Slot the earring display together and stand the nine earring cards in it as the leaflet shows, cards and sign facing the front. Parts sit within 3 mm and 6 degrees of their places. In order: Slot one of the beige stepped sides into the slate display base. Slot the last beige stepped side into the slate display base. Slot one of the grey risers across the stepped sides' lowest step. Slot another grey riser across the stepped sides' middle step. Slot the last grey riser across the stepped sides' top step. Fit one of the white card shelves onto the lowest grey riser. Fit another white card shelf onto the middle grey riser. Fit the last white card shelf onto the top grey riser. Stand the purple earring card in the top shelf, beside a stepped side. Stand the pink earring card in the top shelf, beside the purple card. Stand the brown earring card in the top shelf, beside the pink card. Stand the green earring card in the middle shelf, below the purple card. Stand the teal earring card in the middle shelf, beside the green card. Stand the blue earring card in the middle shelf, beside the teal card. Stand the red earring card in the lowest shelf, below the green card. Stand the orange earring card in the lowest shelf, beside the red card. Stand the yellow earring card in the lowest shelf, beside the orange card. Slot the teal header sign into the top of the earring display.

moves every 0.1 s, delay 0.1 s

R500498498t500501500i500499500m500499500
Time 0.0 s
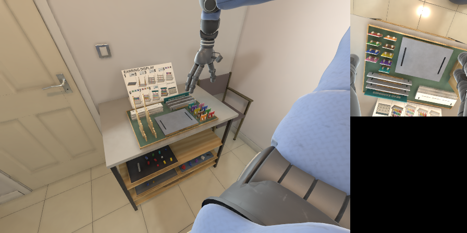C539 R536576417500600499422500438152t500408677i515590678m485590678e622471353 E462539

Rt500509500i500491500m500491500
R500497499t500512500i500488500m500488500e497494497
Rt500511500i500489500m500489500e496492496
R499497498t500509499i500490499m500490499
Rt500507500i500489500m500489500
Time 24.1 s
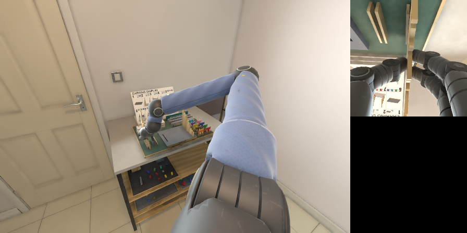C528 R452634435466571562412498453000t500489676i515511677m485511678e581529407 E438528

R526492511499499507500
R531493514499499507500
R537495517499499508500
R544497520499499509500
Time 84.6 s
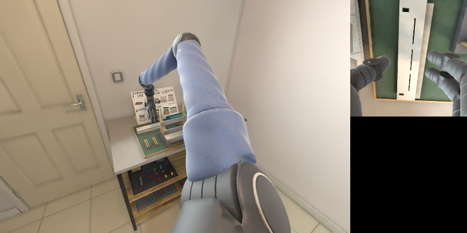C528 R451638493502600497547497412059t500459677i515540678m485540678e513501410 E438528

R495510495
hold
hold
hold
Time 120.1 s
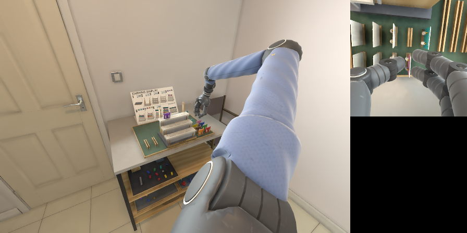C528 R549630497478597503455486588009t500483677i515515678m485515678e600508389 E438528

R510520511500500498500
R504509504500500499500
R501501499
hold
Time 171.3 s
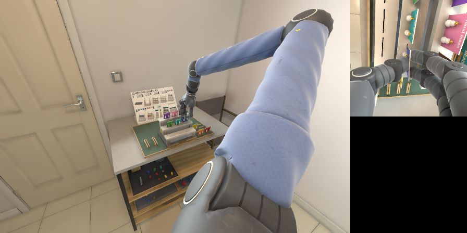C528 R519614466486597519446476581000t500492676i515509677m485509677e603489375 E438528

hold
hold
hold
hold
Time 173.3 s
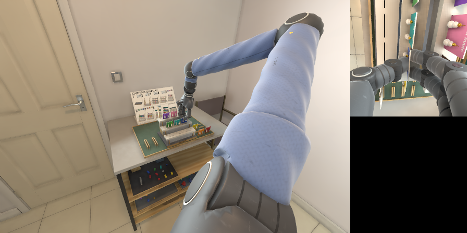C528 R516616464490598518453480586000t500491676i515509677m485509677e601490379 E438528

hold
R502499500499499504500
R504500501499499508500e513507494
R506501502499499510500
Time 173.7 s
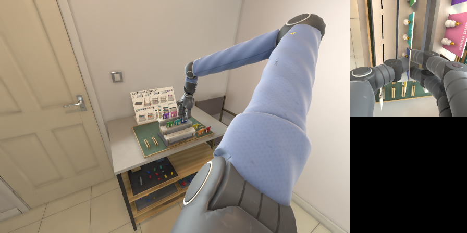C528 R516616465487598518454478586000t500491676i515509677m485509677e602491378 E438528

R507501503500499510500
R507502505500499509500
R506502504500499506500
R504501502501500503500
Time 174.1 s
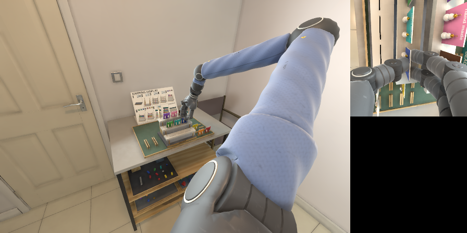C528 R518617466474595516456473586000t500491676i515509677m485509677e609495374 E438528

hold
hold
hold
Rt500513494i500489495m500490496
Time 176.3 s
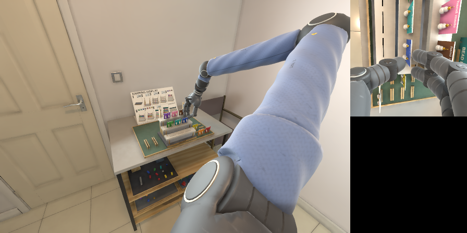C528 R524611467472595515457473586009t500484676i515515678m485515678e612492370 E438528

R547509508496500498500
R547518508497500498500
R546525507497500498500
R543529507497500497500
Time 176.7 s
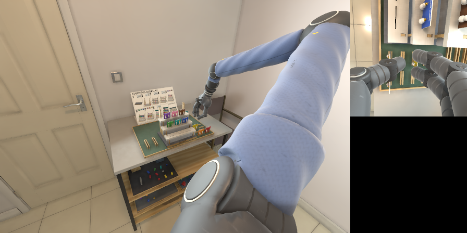C528 R544618471474596510456479587009t500484676i515515678m485515678e613491368 E438528

R541531507497499497500e492511516
R539531507496499497500e490512518
R533528506497500497500
R523523503498500498500
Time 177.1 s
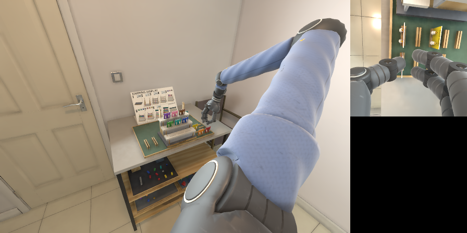C528 R562632474477597503454486588009t500484676i515515678m485515678e611495372 E438528

R513514501498500498500
R505504500
hold
hold
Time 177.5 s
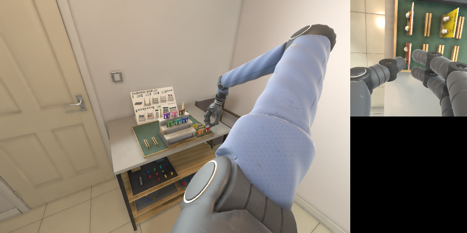C528 R567637475479598501454489588009t500484676i515515678m485515678e609498376 E438528

hold
R500499499
hold
R499500499
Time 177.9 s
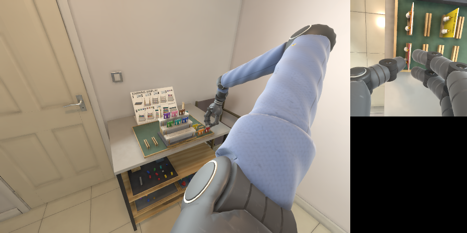C528 R567637475479598501454489588009t500484676i515515678m485515678e609498376 E438528

hold
hold
hold
R499505499501500501500
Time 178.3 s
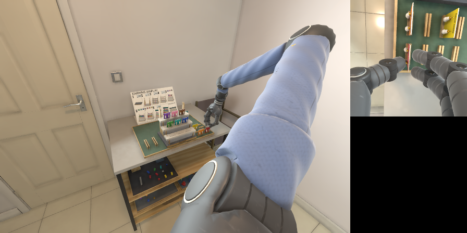C528 R566638475479598501454489588009t500484676i515515678m485515678e609498376 E438528

R497512499
R496514499
R497511500
R498505499
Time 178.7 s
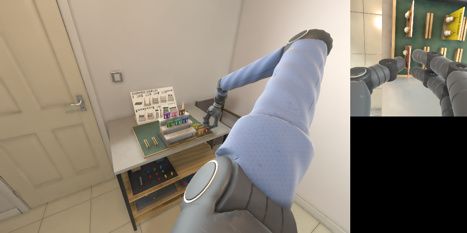C528 R565643475478598502454488588009t500484676i515515678m485515678e610501377 E438528

hold
hold
Rt500504500i500496500m500497500
Rt500505500i500495500m500496500
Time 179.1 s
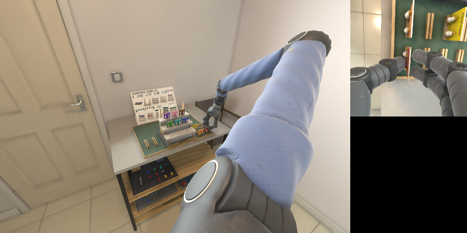C528 R565644475478598502454488588009t500484676i515515678m485515678e610502378 E438528

Ri500495500
Rt500505500i500495500m500496500
Rt500504500i500495500m500496500
Rt500499500i500500499m500496500
R500499499t500505498i500495498m500497499
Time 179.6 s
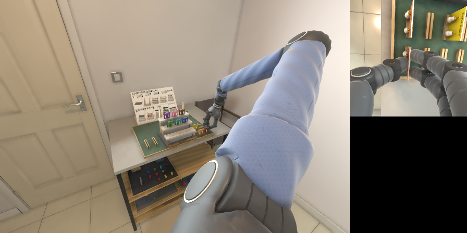C528 R565644475478598502454488588000t500489677i515510679m485510678e610502378 E438528

Rt500516492i500487494m500489495
Rt500526486i500479490m500482491
Rt500527484i500478489m500480490
Ri500478489m500480490
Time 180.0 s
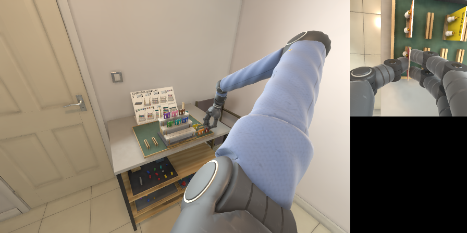C528 R565644475478598502454488588000t500491676i515509678m485509678e610502378 E438528

Rt500526485
R501497498
hold
hold
hold
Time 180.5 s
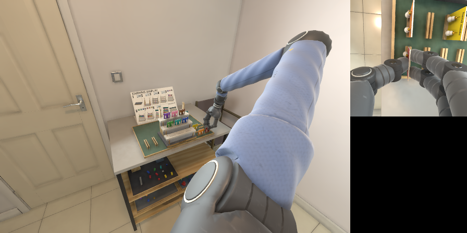C528 R565644475478598502454488588000t500491676i515509678m485509677e610502377 E438528

R500493499
R500486498
R500478497
R499472497501499500500
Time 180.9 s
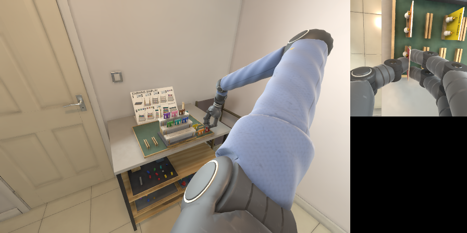C528 R565641475478598502454488588000t500491676i515509678m485509677e610500376 E438528

R495465495503499500500
R489463491504498499500
R478468485504497499500
R467479479504497499500e499488492
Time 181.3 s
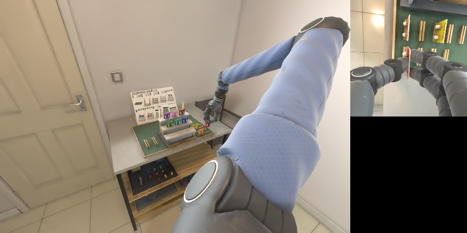C528 R563628473479598506452485587000t500491676i515509678m485509677e612493370 E438528

R459489476503498499500
R456493475503498499500
R455496474503498500500
R456497474503498500500
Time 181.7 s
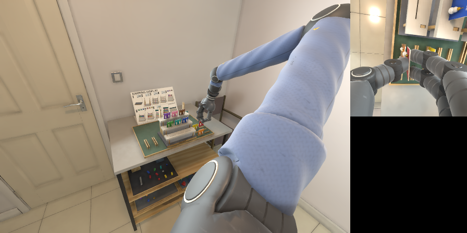C528 R547622464481598510449481584000t500491676i515509678m485509677e612487366 E438528

R456497474503498500500
R455497474502498500500
R455499473502498499500e491503512
R455500474503498499500e489504514
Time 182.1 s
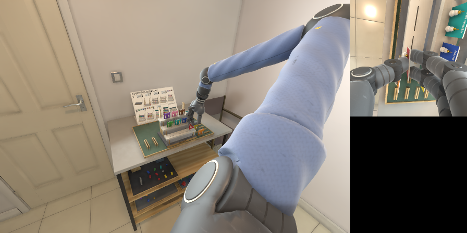C528 R527621453481597514446478581000t500491676i515509678m485509677e611488367 E438528

R454499477503498499500
R454499480503498500500
R459500486503498500500
R467501493503498499500
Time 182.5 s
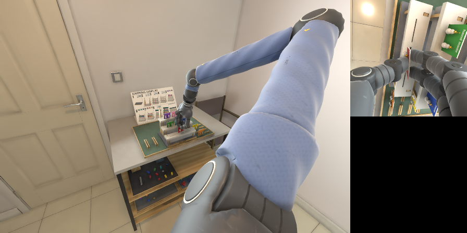C528 R508621443483597518444475579000t500491676i515509678m485509677e606490374 E438528

R480505497
R492508498501499500500
R499504499
hold
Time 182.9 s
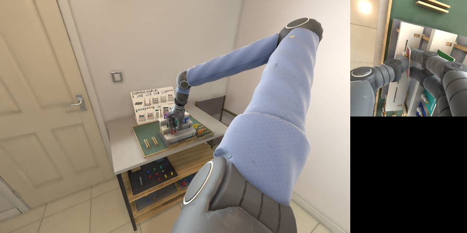C528 R499624441484596521442473577000t500491676i515509678m485509677e602494380 E438528

hold
hold
R500501499t500525486m500479489
R500503499500501500500
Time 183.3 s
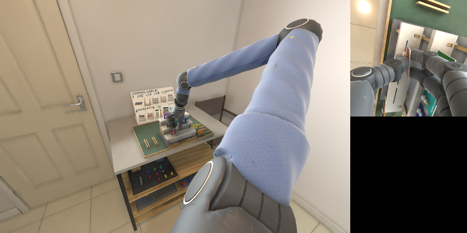C528 R498624441483596521442473577000t500491676i515509678m485509677e602494380 E438528

R500502499
R499500499499500499500
R497499498497500498500
R496499497496500497500
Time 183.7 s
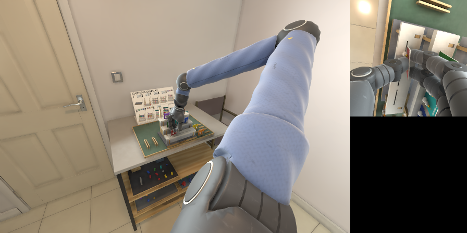C528 R498626441484597520442474577000t500491676i515509678m485508677e601495381 E438528

R496499495496501497500
R495499495496502497500
R496499495497505498500
R496499495498507499500
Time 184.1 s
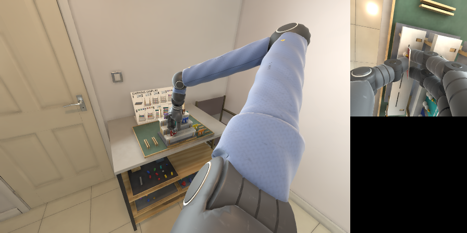C528 R496626440488598515442481579000t500491676i515509678m485508677e597496385 E438528

R497499495501508501500
R498500496504508502500
hold
hold
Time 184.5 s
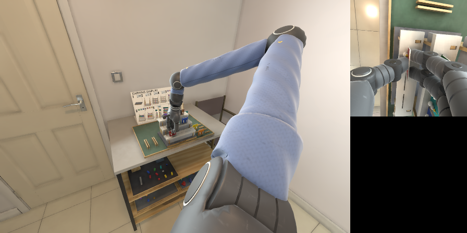C528 R495626439489598518452479585000t500491676i515509678m485508677e597498386 E438528

hold
R502499501500500504500
R504500502499500508500
R506500503499500510500
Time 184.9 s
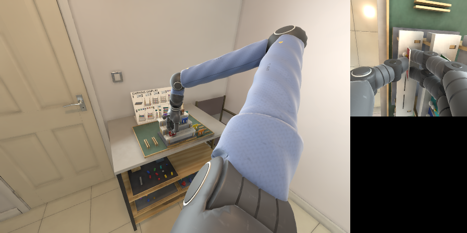C528 R495627439487598518453478586000t500491676i515509678m485508677e599498385 E438528

R506501504499499510500
R506503504500499509500
R506503503500499506500
hold
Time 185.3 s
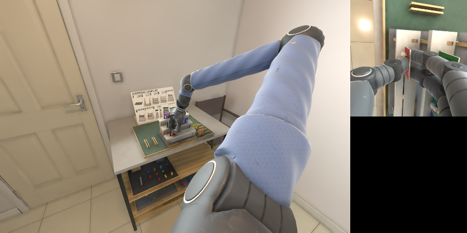C528 R497628441474595516456473586000t500491676i515509678m485508677e606498379 E438528

R501499500501500501500
R500499500501500501500
hold
hold
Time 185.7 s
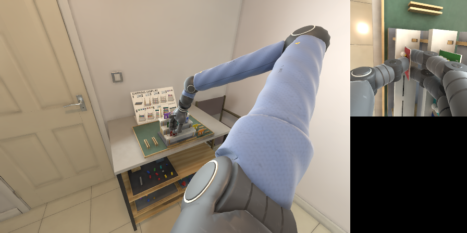C528 R498629442471594516456472585000t500491676i515509678m485508677e608499378 E438528

Rt500519490i500483492m500485492
Rt500507497i500494498m500495498
Rt500499500i500501500m500501500
Rt500498500i500502500m500502500
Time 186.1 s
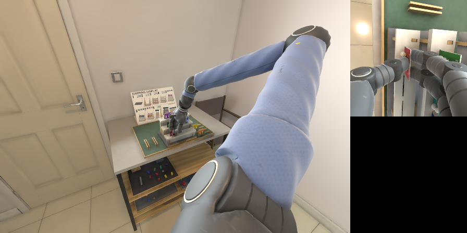C528 R498629442471594516456472585000t500491676i515509678m485509677e608499378 E438528

Rt500497500i500503500m500503500
Rt500496500i500503500m500503500
hold
Ri500502500
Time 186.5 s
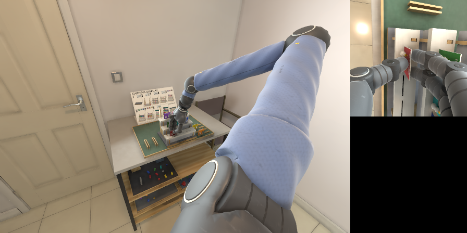C528 R498629442471594516456472585003t500487676i515513678m485512678e608499378 E438528

Rt500498500m500502500
hold
hold
hold
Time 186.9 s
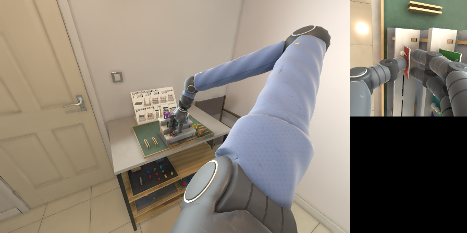C528 R498629442471594517456472585007t500484676i515514678m485514678e608499378 E438528

Rt500499500
R501497498
R503490497
R506483496
R511483498499500499500
R517487502498500499500
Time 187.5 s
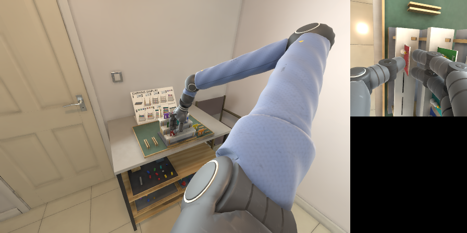C528 R499625441471594517456471585009t500483676i515514678m485515678e609497375 E438528

R528494509497500499500
R538498513497500498500
R545502515497500498500e503491490
R547506516497500498500
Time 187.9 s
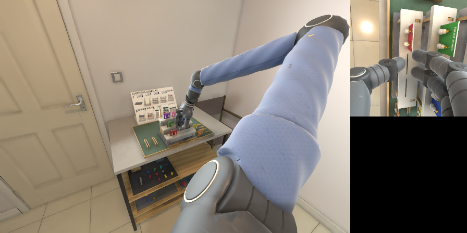C528 R510623445473595513456476586009t500483676i515514678m485515678e612492371 E438528

R547508517497500498500
R545510517497500498500
R545511519498500498500
R543512521498500498500
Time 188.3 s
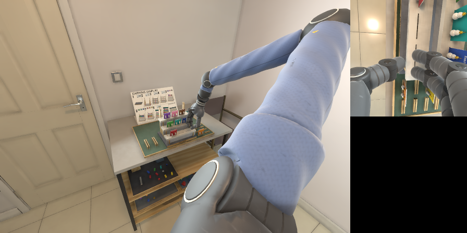C528 R530627453475597508455481587009t500483676i515514678m485515678e613490368 E438528

R539514523497500498500
R534516524497500498500
R525515520498500498500
R515511515498500498500
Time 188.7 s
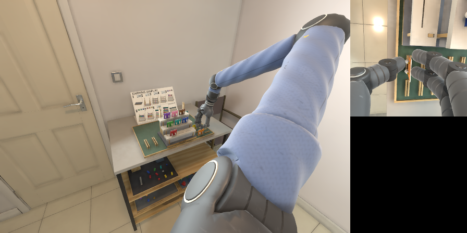C528 R548634463477597503455486588009t500483676i515514678m485515678e611493371 E438528

R506506507499500498500
hold
hold
hold
